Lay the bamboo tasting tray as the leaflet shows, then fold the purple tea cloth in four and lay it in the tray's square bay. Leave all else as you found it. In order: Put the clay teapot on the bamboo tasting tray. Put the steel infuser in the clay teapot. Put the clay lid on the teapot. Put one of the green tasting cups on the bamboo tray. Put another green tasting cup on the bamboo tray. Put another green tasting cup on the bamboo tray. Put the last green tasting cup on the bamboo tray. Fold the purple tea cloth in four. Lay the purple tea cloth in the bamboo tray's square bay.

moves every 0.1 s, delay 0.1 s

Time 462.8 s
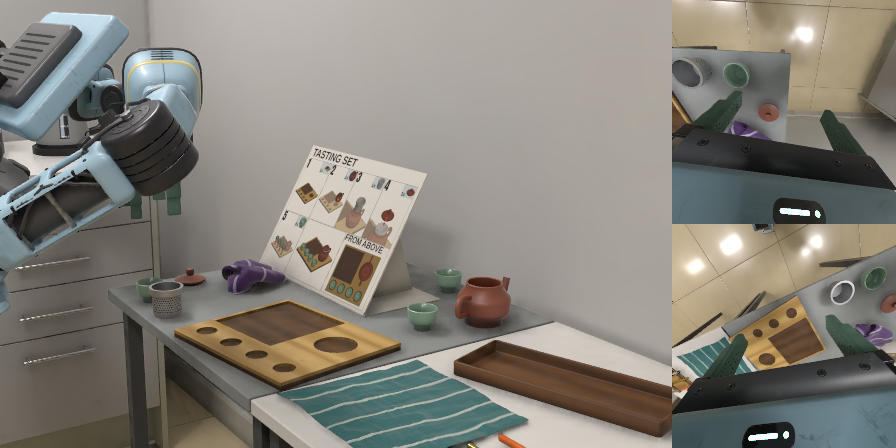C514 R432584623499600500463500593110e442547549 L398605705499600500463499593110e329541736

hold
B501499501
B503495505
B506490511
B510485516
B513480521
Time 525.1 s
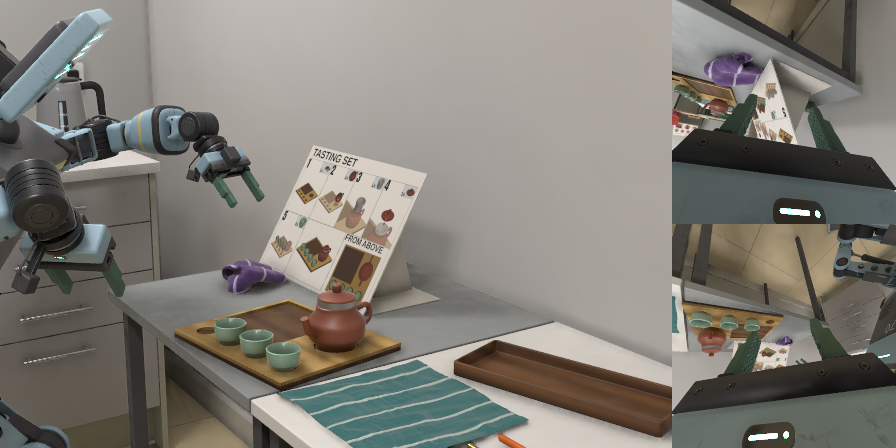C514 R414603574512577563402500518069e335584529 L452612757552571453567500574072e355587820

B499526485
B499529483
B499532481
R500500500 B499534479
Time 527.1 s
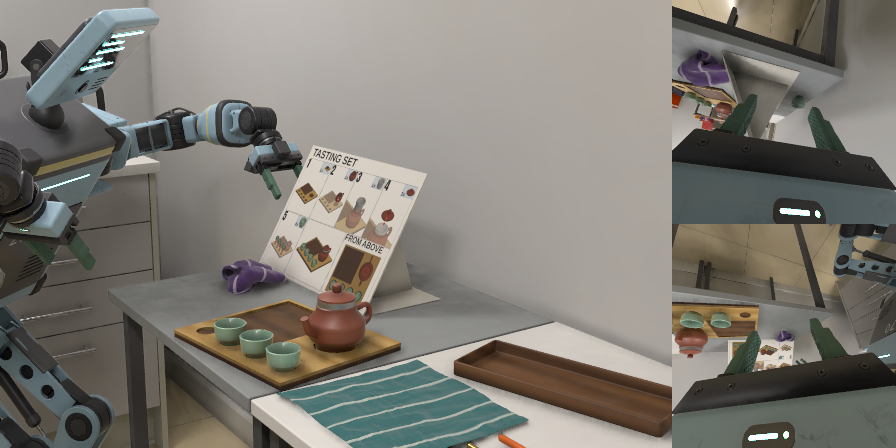C514 R396603608526577559409500541069e308584582 L476612777540571441582500557072e396587860

hold
hold
hold
L508500501
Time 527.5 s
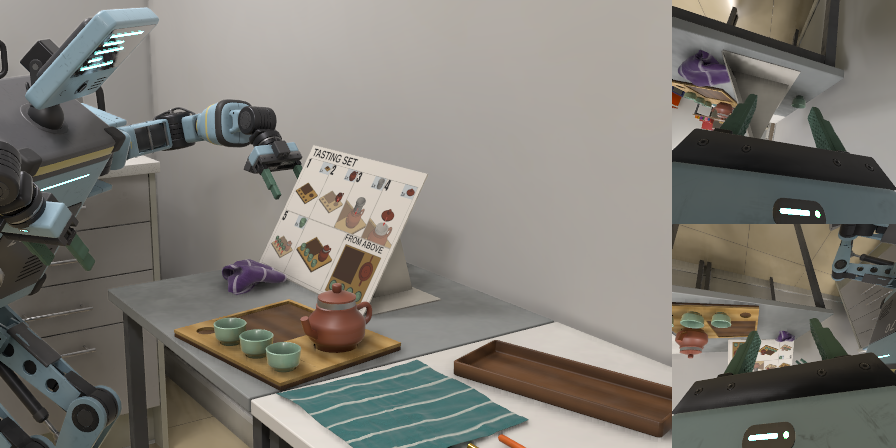C514 R396603608526577559409500541069e308584582 L476612777540571442582500557072e396587860

L518501503
L531503504
L540504504
L542505498
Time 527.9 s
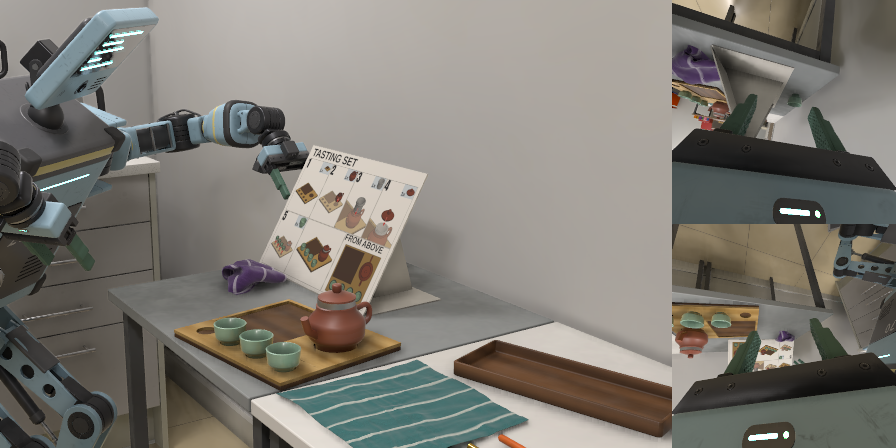C514 R396603608526577559409500541069e308584582 L483613778540571441582500557072e401588857

L540506491
L535507482
L530509475
L527509471e527505474
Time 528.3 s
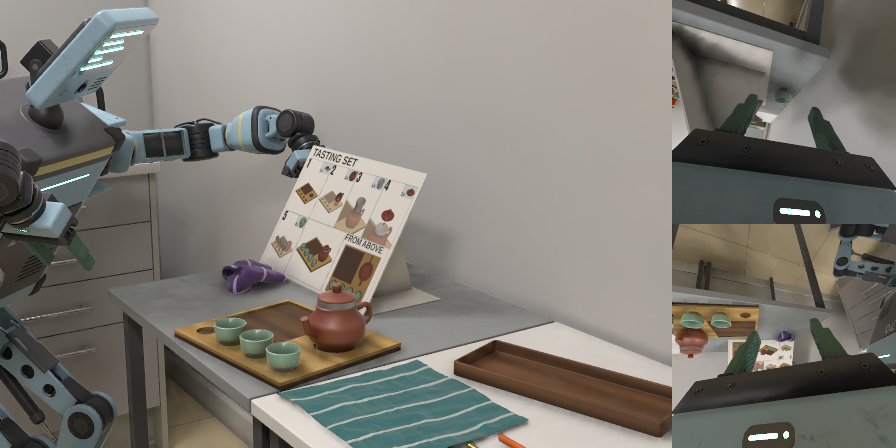C514 R396603608526577559409500541069e308584582 L500615774539571441583501556072e414593848

L524509471e525503474
L519507476
L513506483
L507502492
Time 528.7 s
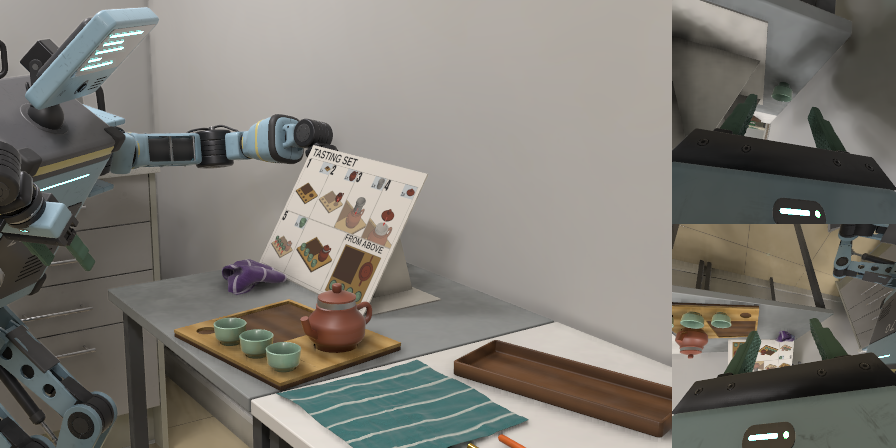C514 R396603608526577559409500541069e308584582 L510619763540571441583500556072e424595837

L502500497
hold
hold
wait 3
L505502494
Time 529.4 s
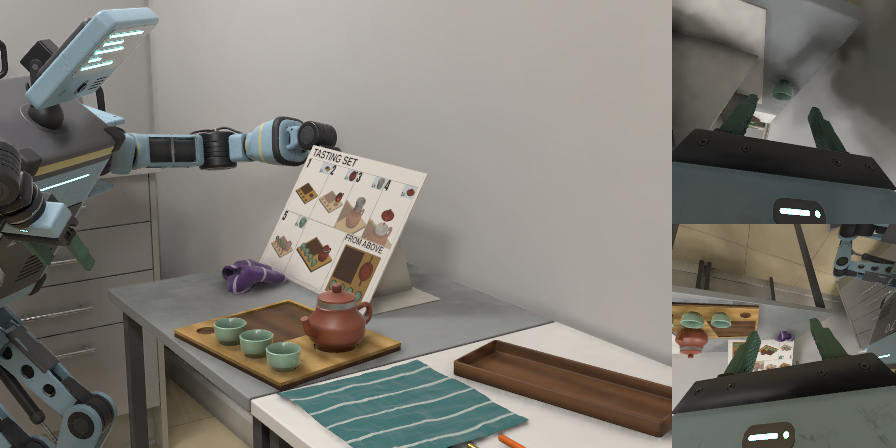C514 R396603608526577559409500541069e308584582 L512619760540571442582500557072e426596835

L510503486
L516505476
L521506470
L523508467
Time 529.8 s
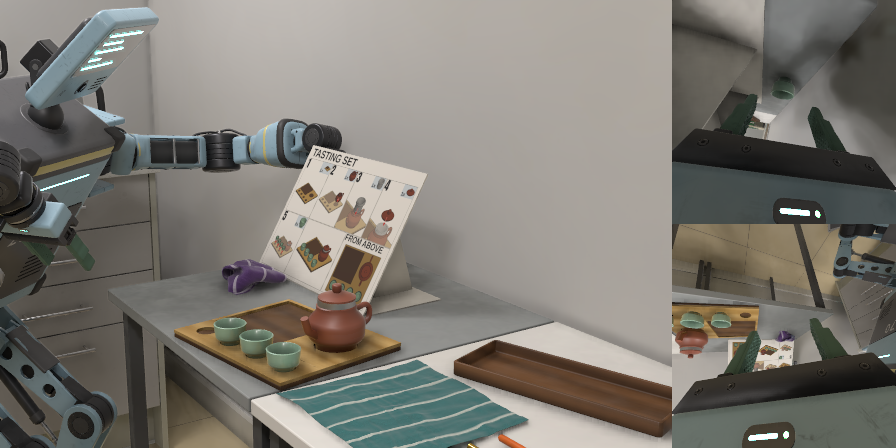C514 R396603608526577559409500541069e308584582 L516620755540571441583500556072e430597829

L523509469
L519508475
L513506484
L506503492
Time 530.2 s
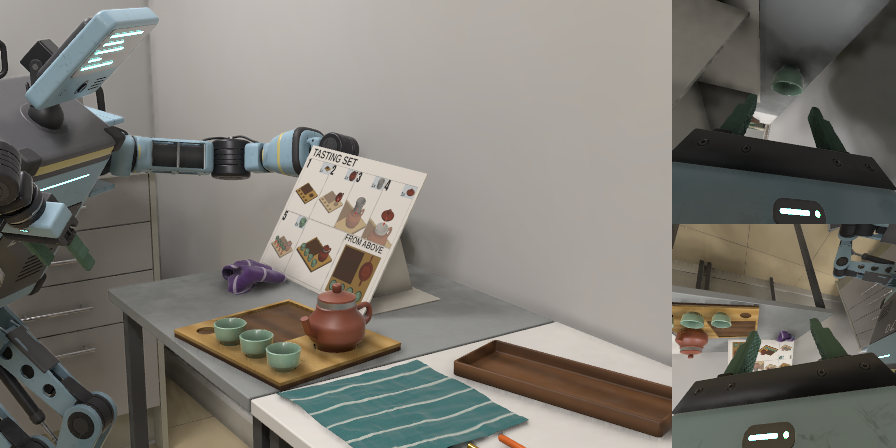C514 R396603608526577559409500541069e308584582 L525623742540571441583500556072e438598814

hold
hold
hold
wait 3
L503507498
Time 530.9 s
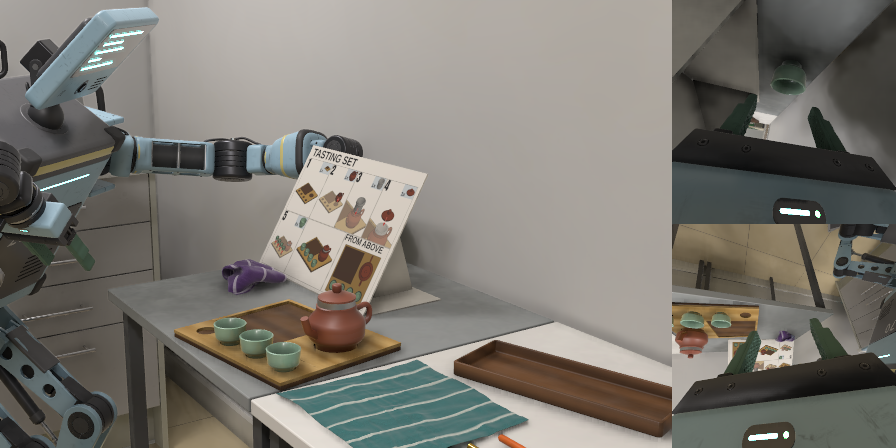C514 R396603608526577559409500541069e308584582 L526624740540570442583500556072e438598812

L505514496e502501494
L506520494
L506522494
L504522495
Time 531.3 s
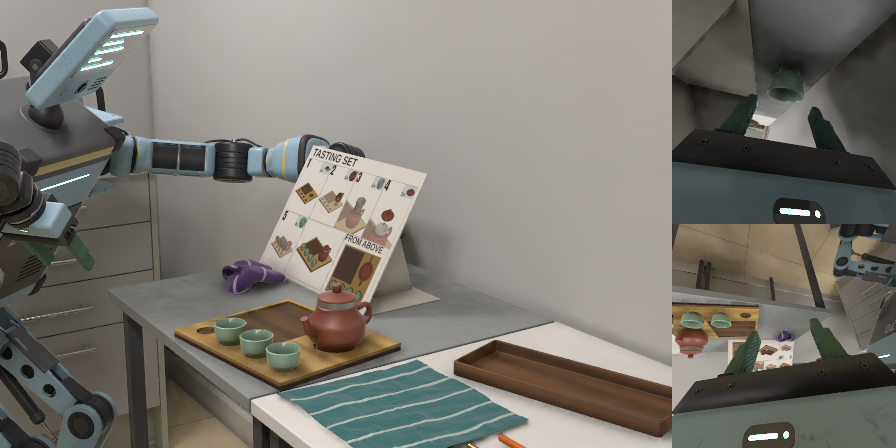C514 R396603608526577559409500541069e308584582 L528629738540570441583500556072e439599809

L503516497
L501509499
hold
L500500500
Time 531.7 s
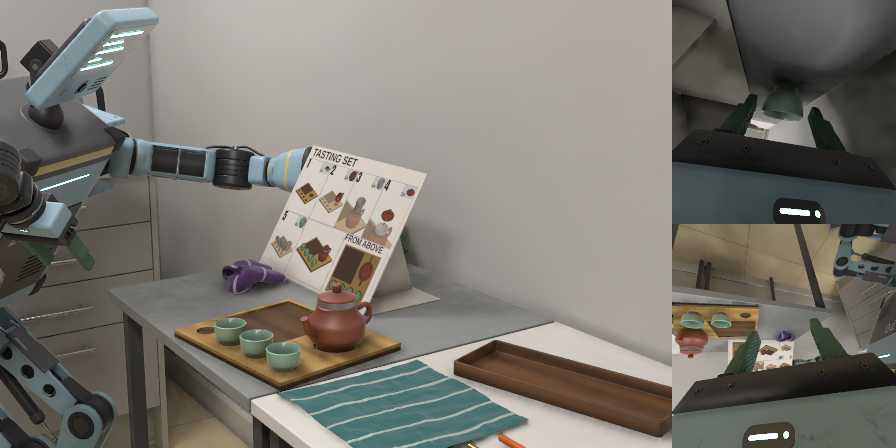C514 R396603608526577559409500541069e308584582 L529636737540570441583500556072e439602806

L500500500500500500467
hold
hold
hold
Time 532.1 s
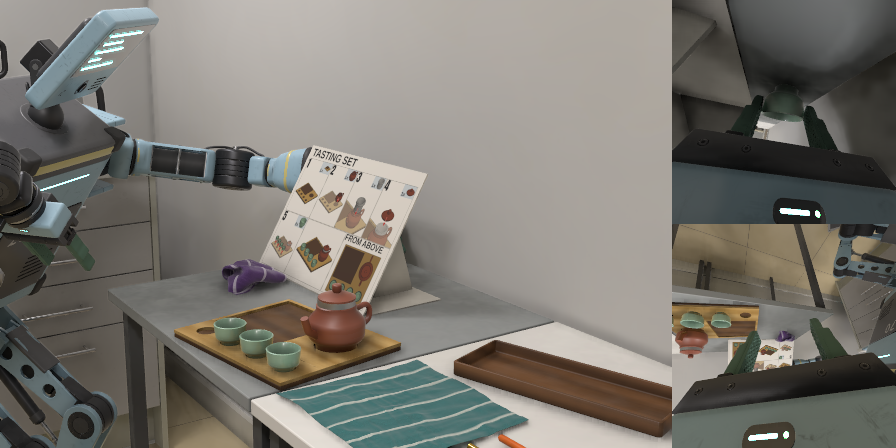C514 R396603608526577559409500541069e308584582 L529636737540570441583500556054e439602807

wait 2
L500499500
L499492501
L497484503
L494477506
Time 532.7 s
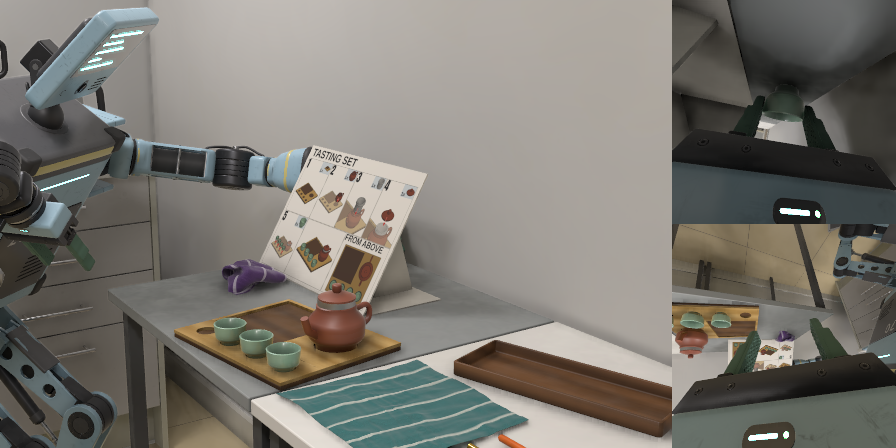C514 R396603608526577559409500541069e308584582 L529635737540570441583500556053e439602807

L492475510
L487477517
L481481525
L477485532
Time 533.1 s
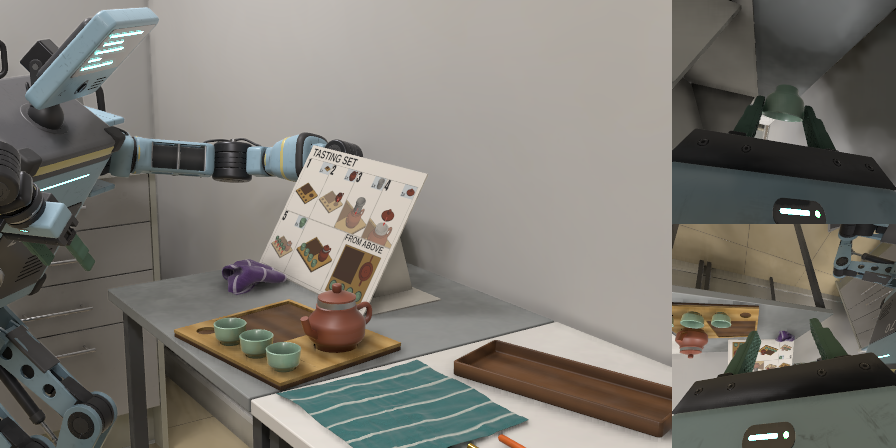C514 R396603608526577559409500541069e308584582 L526626741540571442582500557053e438598814

L475488535e481493539
L474489536
L472490536
L469492537
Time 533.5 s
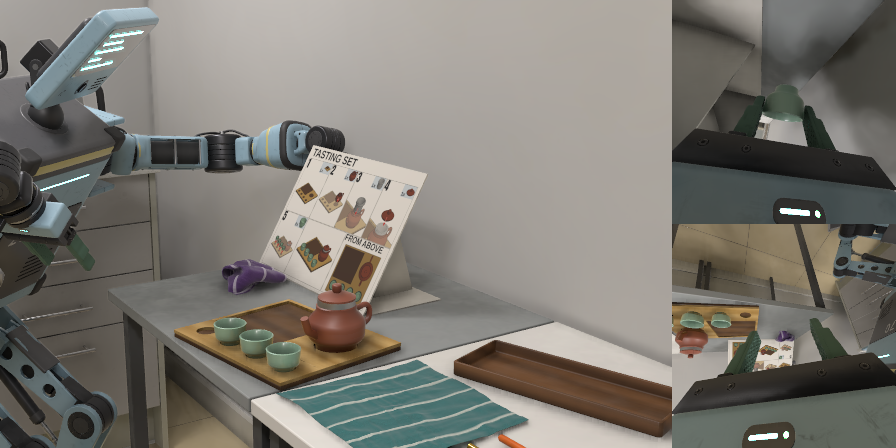C514 R396603608526577559409500541069e308584582 L515620756540570442582500557053e429596830

L465494539
L463494539500501500500
L461495537
L460495527500502500500
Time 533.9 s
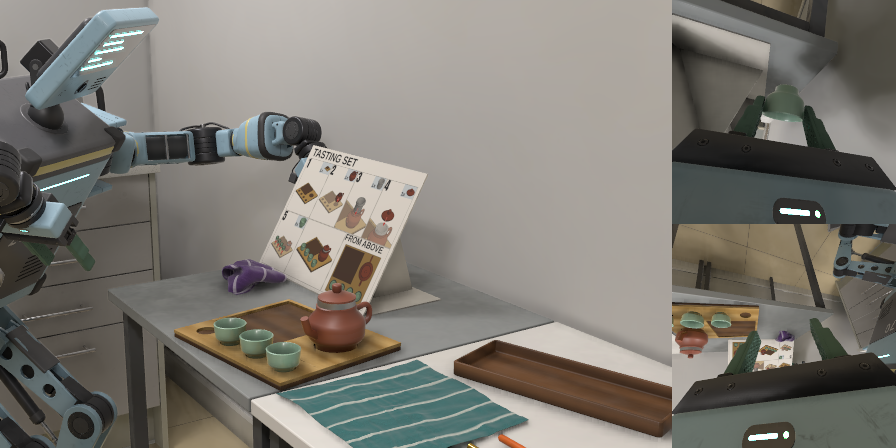C514 R396603608526577559409500541069e308584582 L501617772540570442582500557053e415594847

L459496514
L459497496500503501500
L458498481500505501500
L458498470500506500500
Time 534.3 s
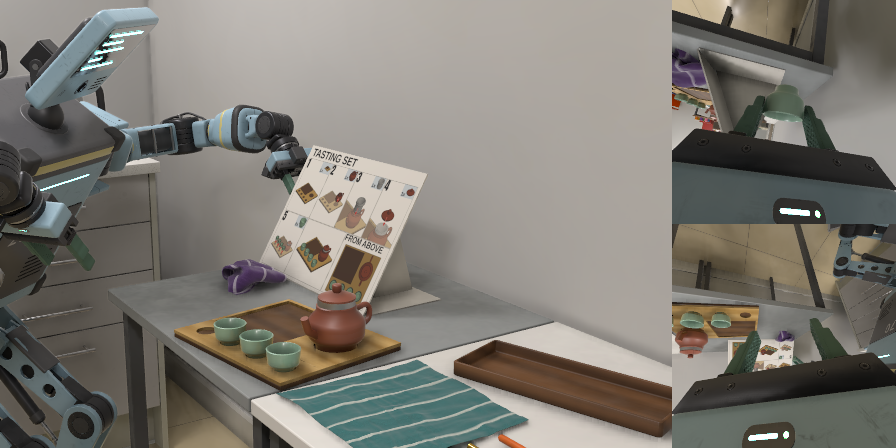C514 R396603608526577559409500541069e308584582 L483616779539570441584500554053e400589857

L457498463500506500500
L458499459500506500500
L460499458500507501500
L463499456500507501500e518504491
